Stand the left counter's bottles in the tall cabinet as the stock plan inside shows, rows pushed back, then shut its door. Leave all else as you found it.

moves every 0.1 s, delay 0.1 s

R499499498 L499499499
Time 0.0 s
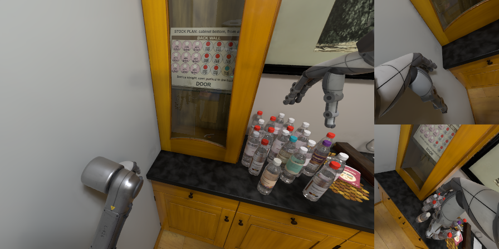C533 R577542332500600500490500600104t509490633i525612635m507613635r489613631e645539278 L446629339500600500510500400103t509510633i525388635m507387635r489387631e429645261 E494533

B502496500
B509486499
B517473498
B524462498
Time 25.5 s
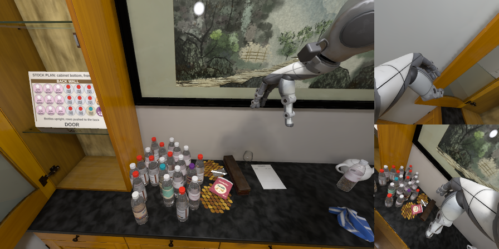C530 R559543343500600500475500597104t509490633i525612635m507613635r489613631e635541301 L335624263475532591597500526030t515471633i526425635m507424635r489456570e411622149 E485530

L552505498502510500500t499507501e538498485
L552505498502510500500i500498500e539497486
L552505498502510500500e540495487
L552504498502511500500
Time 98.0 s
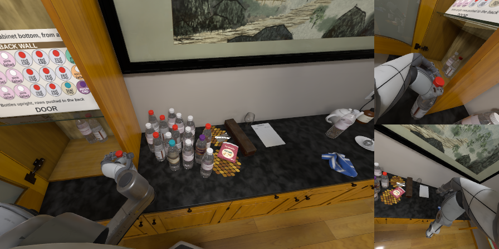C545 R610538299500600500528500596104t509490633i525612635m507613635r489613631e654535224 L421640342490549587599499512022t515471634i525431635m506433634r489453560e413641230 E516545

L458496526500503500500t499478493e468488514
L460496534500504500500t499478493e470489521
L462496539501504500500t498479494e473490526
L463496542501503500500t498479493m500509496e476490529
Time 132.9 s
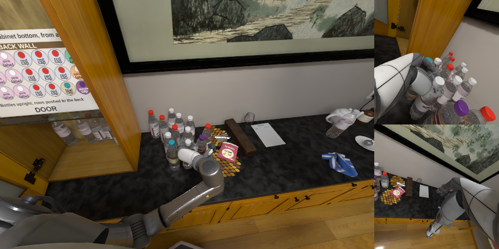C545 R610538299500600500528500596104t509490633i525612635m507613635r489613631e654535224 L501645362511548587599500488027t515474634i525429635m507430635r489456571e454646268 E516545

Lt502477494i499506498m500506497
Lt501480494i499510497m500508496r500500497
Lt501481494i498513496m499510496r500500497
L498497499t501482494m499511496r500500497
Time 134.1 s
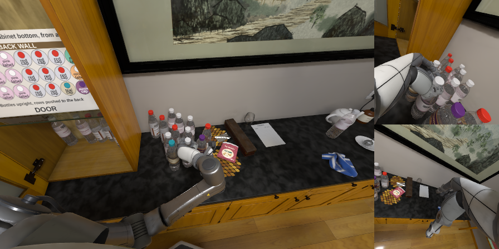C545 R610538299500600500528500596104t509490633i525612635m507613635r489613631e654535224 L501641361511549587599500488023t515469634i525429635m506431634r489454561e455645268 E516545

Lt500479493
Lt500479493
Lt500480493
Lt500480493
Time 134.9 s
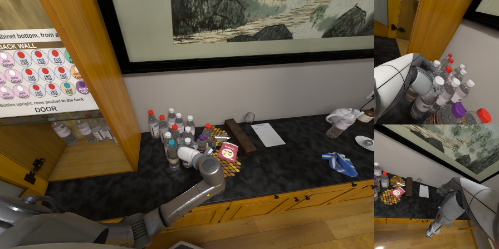C545 R610538299500600500528500596104t509490633i525612635m507613635r489613631e654535223 L500641360511549587599500488023t515469634i525429635m506431634r489454561e454646267 E516545

L477499461t499480494e475505473
L468499463t499480494e470504471
L460499470501499500500t499480493e466501472
L453498479501498500500t499479494m500507498e463499477
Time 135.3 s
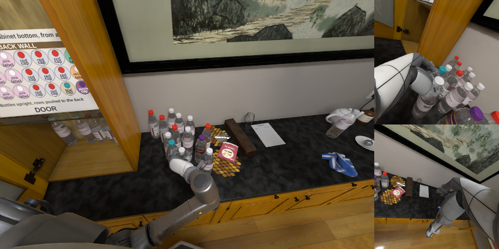C545 R610538299500600500528500596104t509490633i525612635m507613635r489613631e654534224 L492641345512549586599499486023t515469634i525429635m506431634r489454561e444648255 E516545

L448498486500497500500t499479494e461497481
L445497492500496500500t499479494e465495479
L444496496501495501500t499479493i499510497e474494471
L444495497501495501500t499479493e484493465
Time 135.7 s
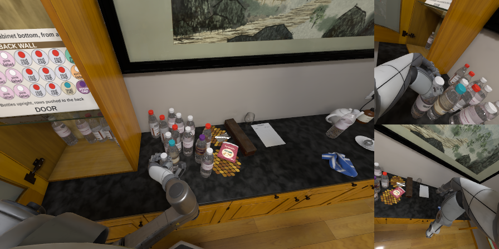C545 R610538299500600500528500596104t509490633i525612635m507613635r489613631e654535224 L471641339510549587599499490023t515469634i525429635m507431634r489454561e428646245 E516545

L444495497500495500500t499479493e483492469
L444495498501495500500t498480493e476491480
L444496500501494500500t498480493e470489488
L443496502501494500500t498480493e469488492
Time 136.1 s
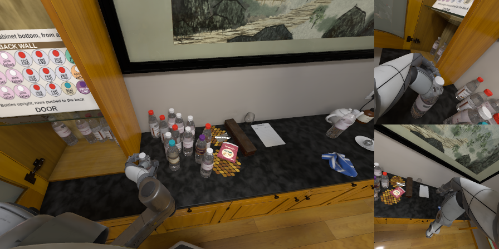C545 R610538299500600500528500596104t509490633i525612635m507613635r489613631e654535224 L447640339504549587600499496023t515469634i525429635m507431635r489454561e418643232 E516545

L444496504500495500500t498479493e470487493
L446496506500495500500t498479493e473488496
L448495509501495501500t498480494e475489500
L449495512501495501500t498480493e477490505
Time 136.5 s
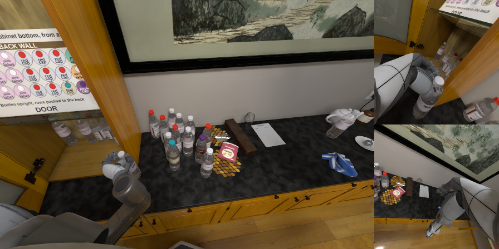C545 R610538299500600500528500596104t509490633i525612635m507613635r489613631e654535224 L424639341498549587600499503023t515469634i525429635m507431635r489454561e405637228 E516545

L448496516500494500500t498480494e478490509
L448496519500494500500t498479494e479490512
L449496521500495500500t498480494e485494513
L449496522500495500500t497479493e497501512
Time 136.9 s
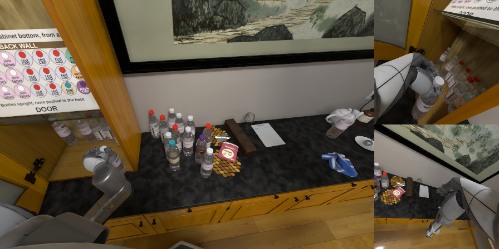C545 R610538299500600500528500596104t509490633i525612635m507613635r489613631e654535224 L402638348492549587600499510023t515469634i525429635m507431635r489454561e395632231 E516545

L450496522500495500500t497479493e497500515
L451496522500495500500t497479493e490495518
L450496522500495501500t497479493e485493521
L449497522501495501500t497479493e484492522
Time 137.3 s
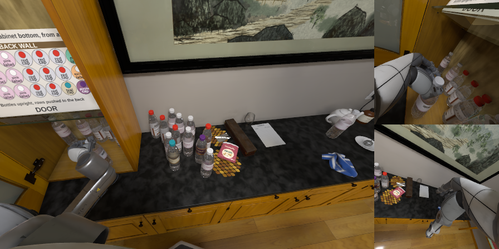C545 R610538299500600500528500596104t509490633i525612635m507613635r489613631e654535224 L380637358487549586599498516023t515469634i525429635m507431635r489454561e391631237 E516545

L449499522501495500500t497479493e485491522
L449499521500495500500t497479493e486490523
L450498520500495500500t497480493e487490524
L450498520500496500500t497480493e497498525
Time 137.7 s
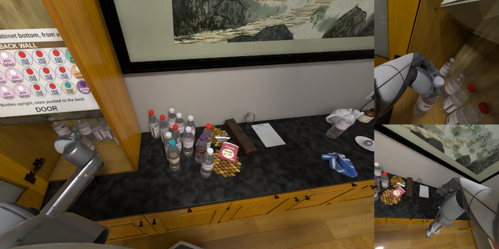C545 R610538299500600500528500596104t509490633i525612635m507613635r489613631e655535223 L359637368481549585597499522023t515469634i525429635m507431635r489454561e384627245 E516545

L449498520500496500500t497480493e502501528
L452498520500496500500t496480494e497496529
L456497521500496500500t496479494e492490531
L465498523500497500500t496479494i500510498e495490533
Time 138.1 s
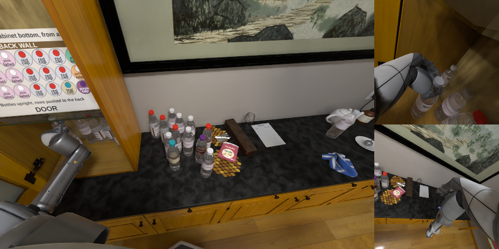C545 R610538299500600500528500596104t509490633i525612635m507613635r489613631e655535223 L337637377477549584596498527023t515469634i525429635m507431635r489454561e382625256 E516545

L477499526501498500500t496479493e499492534
L488499528t496479493e503494535
L494500529t496480493e505495535
L497500526t496480493i498510497e506495532
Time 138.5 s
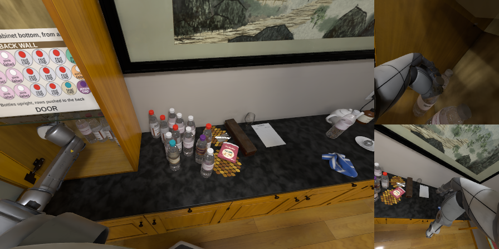C545 R610538299500600500528500596104t509490633i525612635m507613635r489613631e655535223 L326638389475549584595498530023t515469634i526429635m507431635r489454561e382622269 E516545

L498500521t496480493e506495527
L499499517t496480493e506496522
L500499513t496480493e505496519
L500499509t496480493e504497515
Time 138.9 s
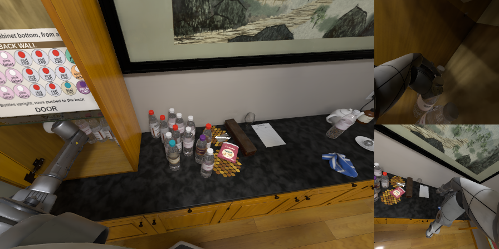C545 R610538299500600500528500596104t509490633i525612635m507613635r489613631e655535223 L324640399475549584595498530023t515469634i526429635m507431635r489454561e384619280 E516545

L500498507t496480493e503497513
L501499505t496480493e503498510
L501501501t496482494i499509497e502499506
L501501499500499500500t498492498i500504499m500503499e501500503
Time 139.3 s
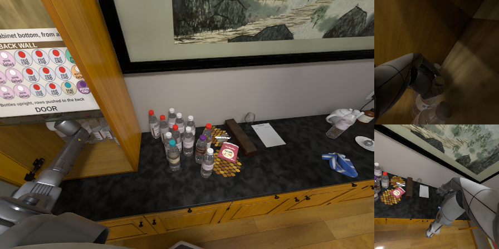C545 R610538299500600500528500596104t509490633i525612635m507613635r489613631e655535223 L324641403475549583595498530023t515469634i526429635m507431635r489454561e385618285 E516545

Lt500500501i500499500m500499500e501500503
Lt500501500
Li500499500m500499500
Lt500500499i500499500m500499500
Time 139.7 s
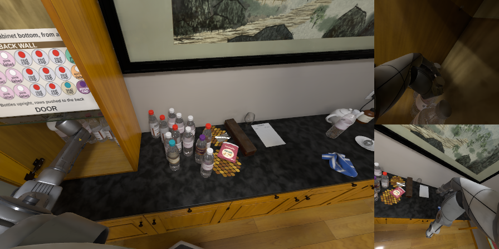C545 R610538299500600500528500596104t509490633i525612635m507613635r489613631e654535223 L324641403474549583595498531026t515471634i526428635m507430635r489454561e385618286 E516545

Lt500501499i500498500m500498500
Lt499505500i500494500m500494500r500501502
Lt499506500m500493500r500502505
Lt499506500r500503507
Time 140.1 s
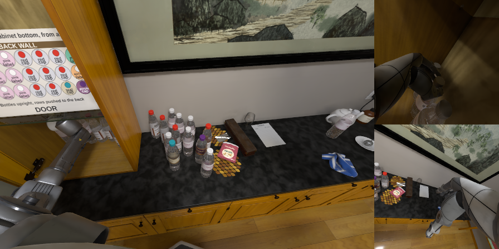C545 R610538299500600500528500596104t509490633i525612635m507613635r489613631e654535223 L324641403474549583595498531031t515473634i526426635m507427635r489454561e385618285 E516545

L500499499t500502500r500502507
Lr500500505
Lr500500503
Lr500500502
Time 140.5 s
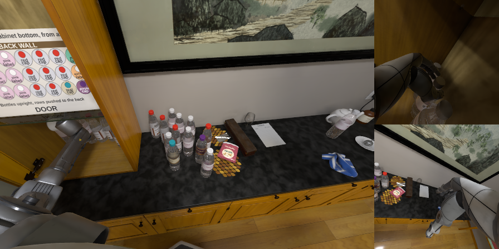C545 R610538299500600500528500596104t509490633i525612635m507613635r489613631e655535223 L324641403474549583595498531040t514478634i526422635m507422635r489457569e385618286 E516545

hold
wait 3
L502498498
hold
hold
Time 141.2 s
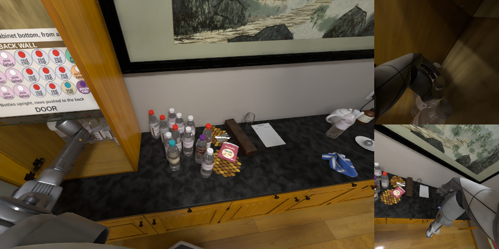C545 R610538299500600500528500596104t509490633i525612635m507613635r489613631e655535223 L324641403474549583595498531039t514478634i526422635m507422635r489457571e385618285 E516545

L506496488500501500500
L513493477
L524493469500503500500
L535494467500505500500e499513461
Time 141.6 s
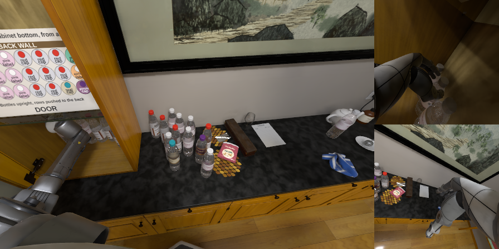C545 R610538299500600500528500596104t509490633i525612635m507613635r489613631e655535223 L328639397475549583595498530039t514477634i526422635m507422635r489457571e384620279 E516545

L542496467500506500500e501512461
L546498469499506500500e504512463
L548498471499506501500e506511466
L548499472500507500500e507510467
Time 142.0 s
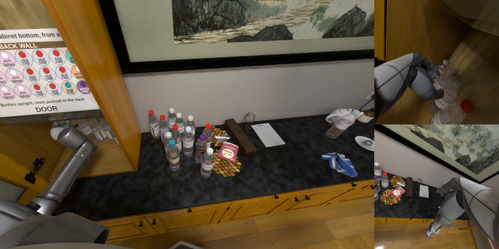C545 R610538299500600500528500596104t509490633i525612635m507613635r489613631e654535224 L346638384482550585598499522039t514477634i526422635m507422635r489457571e384626263 E516545

L548500472500507500500e509509469
L547499471500507500500e510508470
L548499472500507500500e510507472
L548499472500507500500e511507474
